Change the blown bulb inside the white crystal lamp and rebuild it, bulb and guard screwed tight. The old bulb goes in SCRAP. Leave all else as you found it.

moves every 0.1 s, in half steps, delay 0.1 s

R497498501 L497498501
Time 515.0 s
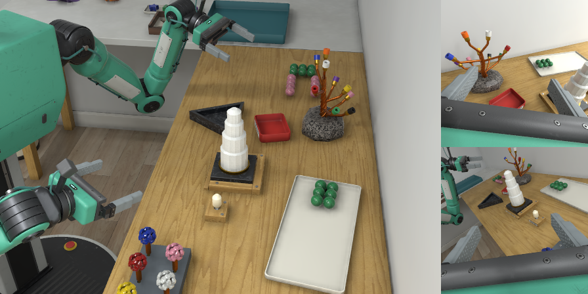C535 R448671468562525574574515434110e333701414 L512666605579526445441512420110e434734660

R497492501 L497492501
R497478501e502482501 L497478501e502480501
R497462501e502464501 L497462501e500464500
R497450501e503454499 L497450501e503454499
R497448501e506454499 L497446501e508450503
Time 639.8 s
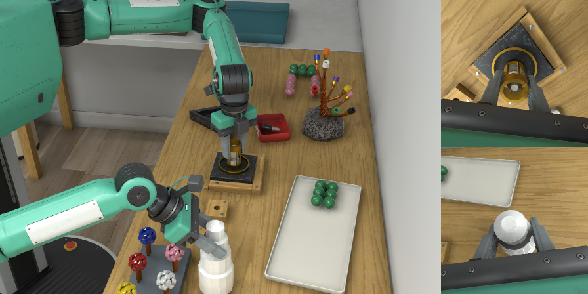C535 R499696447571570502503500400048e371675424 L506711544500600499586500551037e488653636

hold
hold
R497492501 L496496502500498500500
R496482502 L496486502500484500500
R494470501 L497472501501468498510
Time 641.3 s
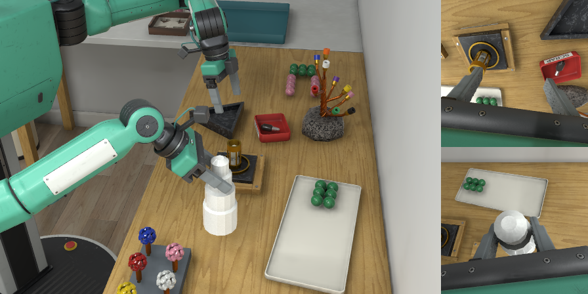C535 R502673471571570508511500401048e384664429 L503687571523596487542502591096e471645669

R503480603501490498500 L483470601477476480500
R505480604500490500500 L482470599477476480505
R505478604500490500500 L483472590478474483500
R506480603501490498500 L487476578477472487500e387504557
R507480601501490498500 L490482554477472494500e418510536
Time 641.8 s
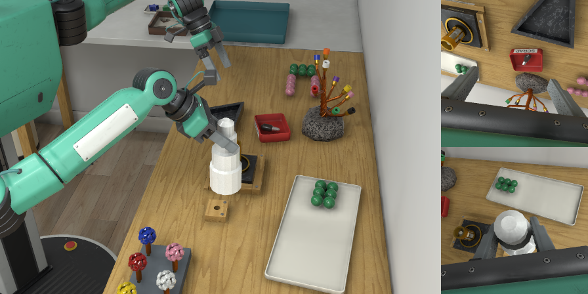C535 R505669500569571514520500402048e396661441 L499679598545586476522516596108e438641696

R506480603500490500500 L493488532474466502500e452510518
R506478603500490500500 L496492514464444514500e481506507
R504482602501490498500 L497496505452422525500e499506502
R503480600501492498500 L497498501445412528500
R501486595500492500500 L496498499444408530500
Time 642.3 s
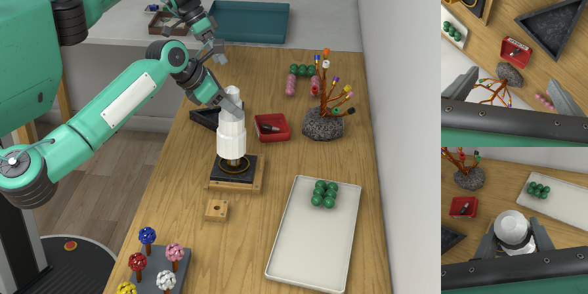C535 R509665528568570521529500404048e407658456 L499677606551582472475545586108e425644701

R501504570498494499500 L494496498444408530500e508506498
R498520542499496497500 L497496498444408530500
R497526515501498498500 L497496498442410529500
R494518501e499512504 L497496498446416527500e500508500
R494508498e499506502 L496496499467446517500
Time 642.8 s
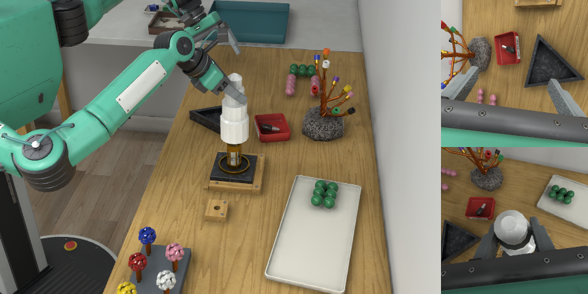C535 R511669544567570524534500406048e412658467 L499677607550582472416554506108e425645701

hold
hold
hold
hold
L496498499500500500500
R495492497
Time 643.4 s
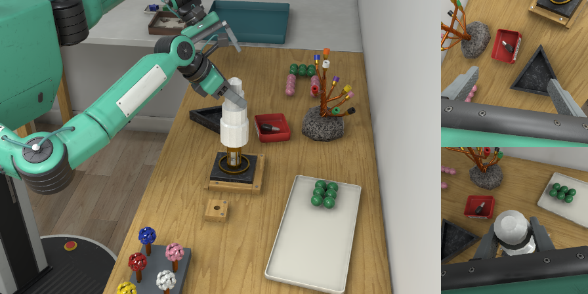C535 R510671544567570524534500406048e412659467 L499677606550582472414546479108e425646701

hold
L497496498
R494494498
hold
hold
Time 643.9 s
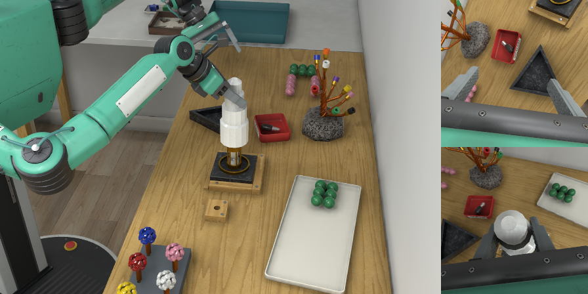C535 R510671544567570524534500406048e412659466 L499677606550582472414546479108e425646701

R496502499
R496512499
R496528499500500500500
R496538499
R496546499
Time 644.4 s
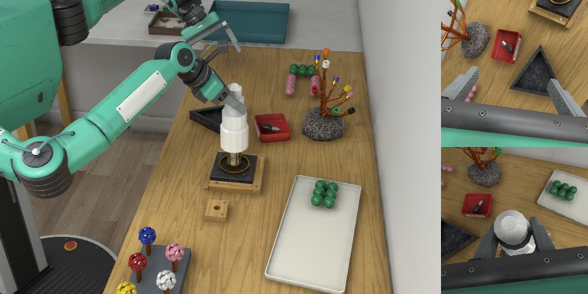C535 R510676544567570524534500406048e411661466 L499677606550582472414546479108e425646701

R494544498
R493540500
R494534501
R496524499
R496514499
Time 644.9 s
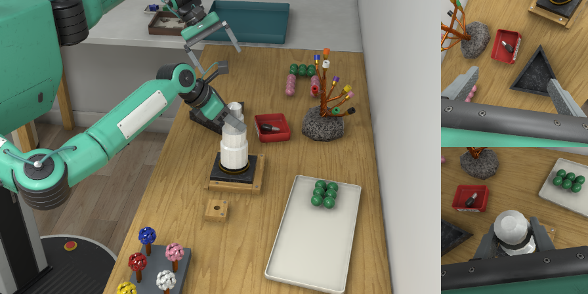C535 R510689544567570524534500406048e410669466 L499677606550582472414546479108e425646701

R494510498
R494508498
hold
hold
hold
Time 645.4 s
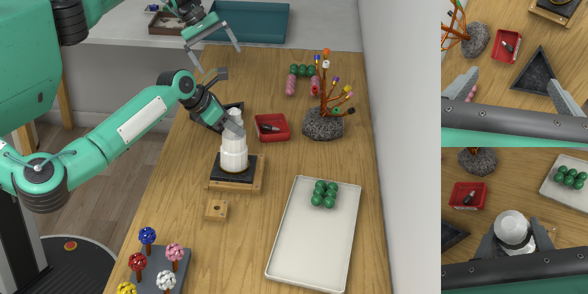C535 R510692544567570524534500406048e409671466 L498677606550582472414546479108e425646701

R497500501500500500524
hold
hold
hold
R495496497500500500504
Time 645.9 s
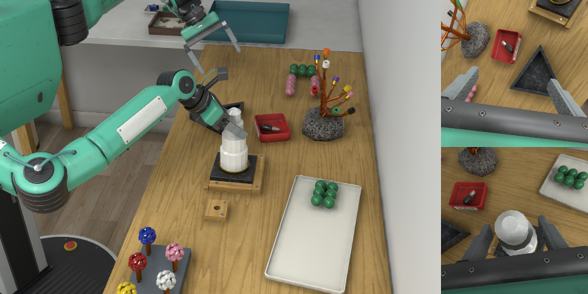C535 R510692544567570524534500406072e409671466 L498677606550582472414546479108e425646701

R489490495
R479478491500500500509
R467466488
R455454484500500500513
R444446479
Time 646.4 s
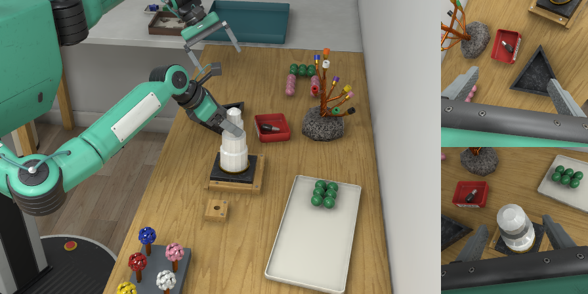C535 R505687542567570524534500406095e408670463 L499677606550582472414546479108e425646701

R435444475500500500506
R430446472
R433454474500500500505
R444460479
R457470485 L497498501
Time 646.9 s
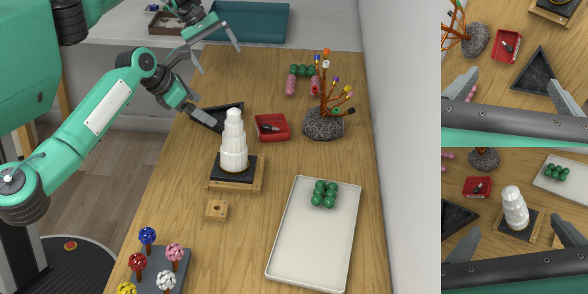C535 R488673536568570524534500406109e403665451 L498677606550582472414546479108e425646701

R471480490
R484490494
R492496497
hold
hold
hold
